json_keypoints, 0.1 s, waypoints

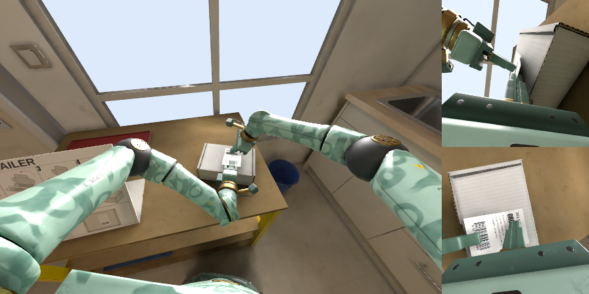R 591 6 892, 14 40 -90, 99 -4 14, 0. L 512 7 896, 98 -4 -21, -21 1 -98, 0. Base. Camera 141 9 1386, 68 8 -73, 11 -99 0
{"right": {"points": [573.3, -42.2, 1000.9, 580.7, 6.6, 891.1, 600.5, 5.7, 893.9]}, "left": {"points": [395.0, 11.7, 921.6, 510.0, 6.8, 886.2, 514.2, 6.6, 905.9]}, "base": [0.0, 0.0, 0.000]}

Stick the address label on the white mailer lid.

{"right": {"points": [573.9, -42.0, 997.2, 580.3, 6.6, 887.2, 600.1, 5.8, 889.8]}, "left": {"points": [393.4, 11.4, 924.1, 507.6, 6.6, 884.8, 513.6, 6.3, 912.3]}, "base": [0.0, -0.1, 0.000]}
